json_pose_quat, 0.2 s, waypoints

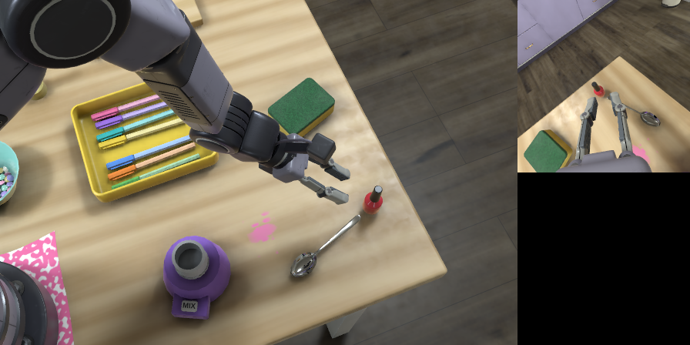R 524 -7 123, 63 -34 -70, -47 -88 0, 22. Camera 346 -250 813, 12 39 -91, 93 -35 -3
{"arm": {"position": [0.524, -0.007, 0.123], "rotation": [0.096, 0.895, -0.224, 0.374], "gripper": 0.022}}

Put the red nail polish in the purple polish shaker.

{"arm": {"position": [0.543, -0.005, 0.115], "rotation": [0.082, 0.903, -0.189, 0.378], "gripper": 0.049}}
